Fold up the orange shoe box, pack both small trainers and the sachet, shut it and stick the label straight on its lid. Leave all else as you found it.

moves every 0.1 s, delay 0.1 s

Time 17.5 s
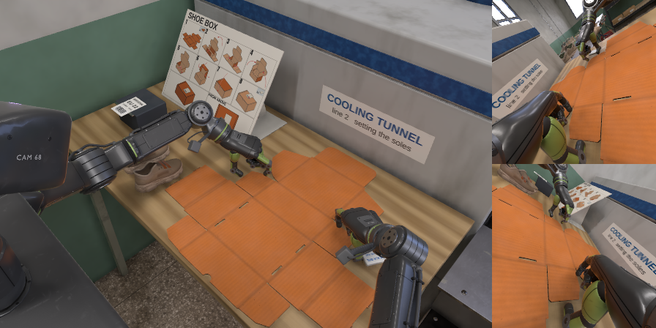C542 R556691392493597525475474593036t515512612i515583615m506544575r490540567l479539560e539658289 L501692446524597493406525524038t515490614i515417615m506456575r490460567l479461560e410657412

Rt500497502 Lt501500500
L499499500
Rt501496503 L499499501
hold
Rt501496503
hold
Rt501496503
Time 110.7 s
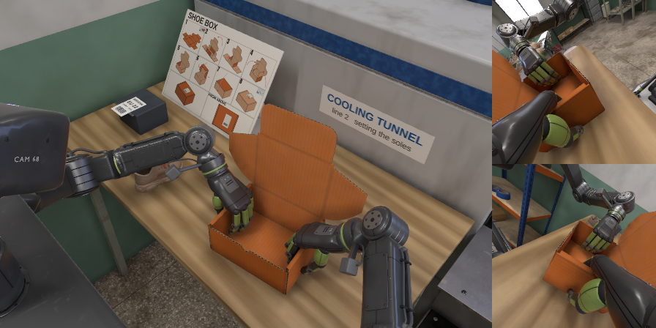C542 R528687371483598496418488556007t516539622i521560624m504563624r488561621l472563609e542653291 L487691400497600491423503564003t518463624i520444625m504445624r488446621l472445609e401660412

R498519498496500500500t499503499
R498521498495500498500t499503499
R498522498494500498500
R497521497493500500500
hold
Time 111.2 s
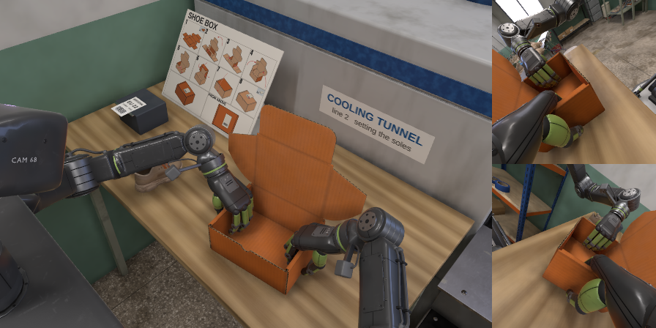C542 R528689371488599497418492556009t517538622i520560624m504564624r488561621l471563609e541654291 L487691400497600491423503564003t518463624i520444625m504445624r488446621l472445609e401660412

Rt500504499
R499518496 L500508499500500502500
hold
Rt500505499
hold
R501501501500500500500 L501500501500500500500
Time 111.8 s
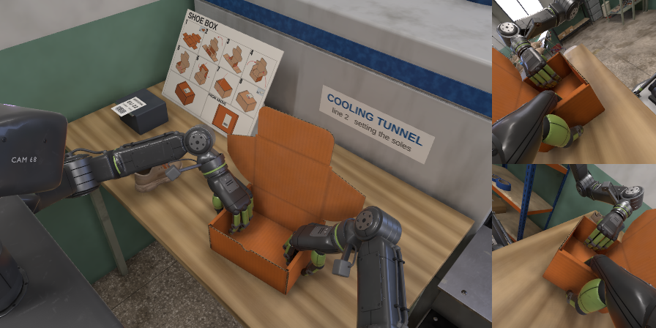C542 R528689372489599496417493556010t516537622i520560624m504564624r488561621l471563609e541654291 L487691400497600491423503564003t518463624i520444625m504445624r488446621l472445609e401660412

Rm500500501
hold
R499501499
Ri501499500m500499500
hold
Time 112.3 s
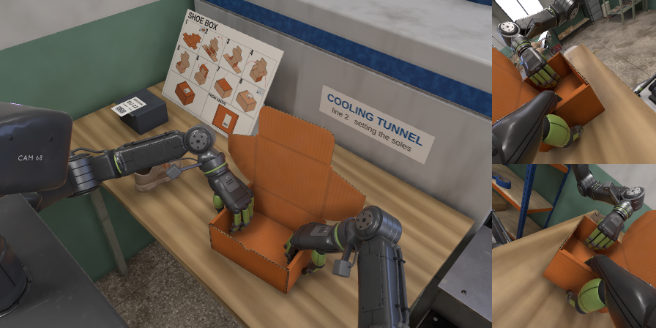C542 R528689372490600497417493556010t517537623i520561624m504564625r488561621l472563609e542654290 L487691401497600491423503564003t518462624i520444625m504444624r487445621l472445609e401660412

R499500499i500499500
R499500498499501502500t499505499 L501500499500501500500
R497500496499504501500 L502499500500504500500
R495500494499507501500i500499500m500499500 L503499502500506500500
R494501493499508501500t501506498 L504499502500507500500
R494501492500508501500i500499500 L504499502500507500500
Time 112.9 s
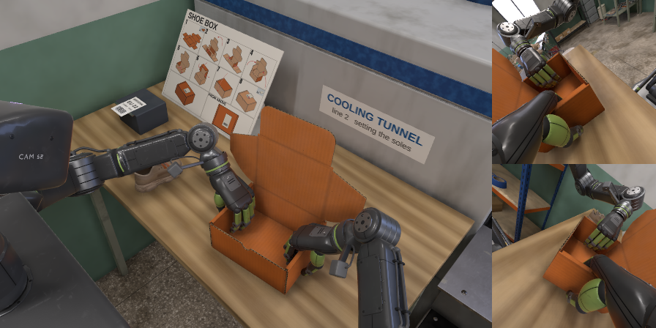C542 R528689371490599497420494560010t515537623i521560624m504563625r488561621l472563609e542655288 L488691402496600491426503568003t518462624i520444625m504444624r487445621l472445609e403660412

R494501492500508501500t501507498i500498500m500499500 L504499502500508500500
R494500493500507501500 L503499502500507500500
hold
Lm500506497
Rm500499500
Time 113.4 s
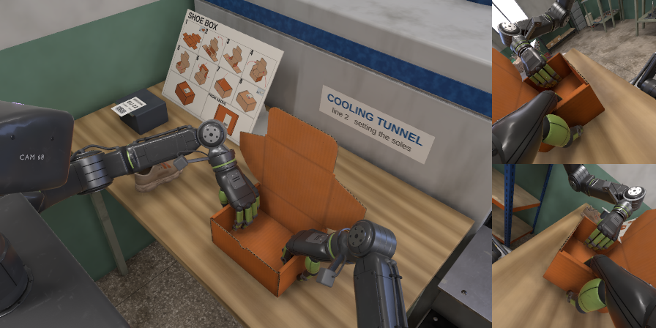C542 R525689368489599498427493569008t515537623i521559625m504561625r488561621l472563609e543656282 L490691403495600491435503576003t518462624i520444625m504444624r487445621l472445609e408658412

Rt501507498 L500500499500500500500
Ri500498499
Rt501505499i500499500 Lt501483493i500510496m501504498r500502500
Rt500501500 Lt500496499i500502500m500501500r500501500
Rt500498500i500502500m500502500r500502500l500502500 Lt500501500i500498500m500498500r500498500l500498500
Rt500496500i500504500m500504500r500504500l500504500 Lt500503500i500496500m500496500r500496500l500496500
R499501498t500492500i500508500m500508500r500507500l500507500 Lt500506500i500493500m500493500r500491500l500491500
Rt500479501i500519501m500519501r500514501l501516501 Lt498520499i500482500m500485500r500483500l500479500
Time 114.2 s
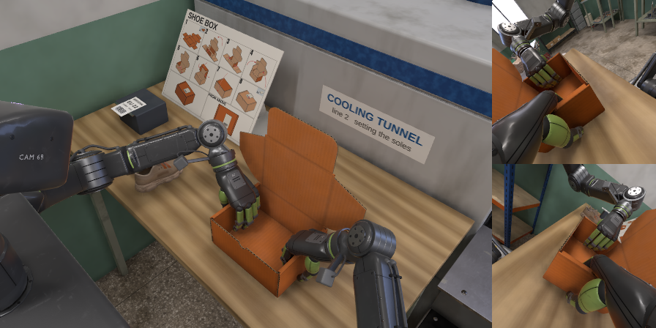C542 R525689368489599498427493569012t515535624i521561624m504562624r488563621l472565609e542656282 L490691403495600491435503576008t518465624i520441625m504442624r487444621l472443609e408658412

Rt500480501i500517501r500513501l500514500 L499499499t498530500i500475501m500474501r500471500l499474501
Ri500512500r500512500l501510500 Lt498527500i501474500r500476501l500475499
Rl501505499 Lm500481500r500484500l501483498
Lm500490500r500492500
hold
